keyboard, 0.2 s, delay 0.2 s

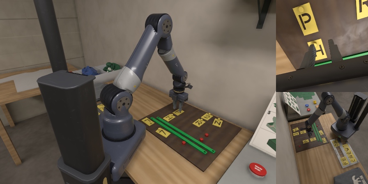R 250 543 847, 4 100 2, 64 -1 -77, 32. Base. Camera 625, -1 45 89, 100 1 0

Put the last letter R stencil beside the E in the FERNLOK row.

> d45 f4 s13 k1
